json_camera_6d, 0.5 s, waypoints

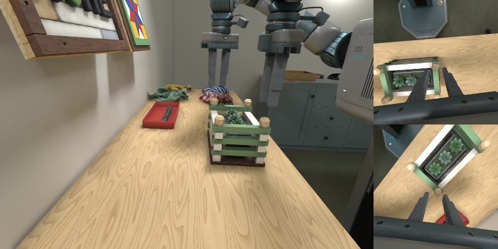R 110 -150 762, -3 93 36, -85 17 -50, 40. L 217 -66 556, -3 94 35, 2 35 -94, 40. Base. Camera 1127, 3 -94 -35
{"right": {"position": [0.110, -0.150, 0.762], "rotation": [0.529, 0.315, -0.788, -0.848, 0.168, -0.502], "gripper": 0.040}, "left": {"position": [0.217, -0.066, 0.556], "rotation": [0.999, 0.020, 0.032, 0.023, 0.353, -0.935], "gripper": 0.040}, "base": [0.000, 0.000, 0.000]}

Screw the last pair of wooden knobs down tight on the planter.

{"right": {"position": [0.198, -0.215, 0.810], "rotation": [0.999, 0.040, -0.019, -0.032, 0.351, -0.936], "gripper": 0.040}, "left": {"position": [0.206, -0.087, 0.473], "rotation": [0.508, -0.291, 0.811, 0.861, 0.204, -0.466], "gripper": 0.040}, "base": [0.000, 0.000, 0.000]}
